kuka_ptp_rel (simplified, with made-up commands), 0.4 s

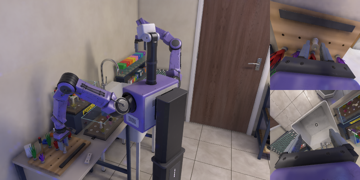R joints 160 37 39 68 77 145 137, 474 -347 538, 0 0 -100, 0 100 0, 94. L joints 146 42 -18 111 -38 -33 33, 390 462 50, 0 0 -100, -38 92 0, 36. Torso joints 786. Base. Camera -699 858 929, 66 -63 -41, -70 -72 -1

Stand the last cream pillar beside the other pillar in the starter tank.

R: PTP_REL {A1 -0.04, A2 -0.06, A3 0.02, A4 -0.04, A5 0.01, A6 0.01, A7 0.01}
L: PTP_REL {A1 -0.01, A2 0.09, A3 -0.05, A4 -0.01, A5 -0.01, A6 0.01, A7 -0.07}
L: GRIP(20.0)
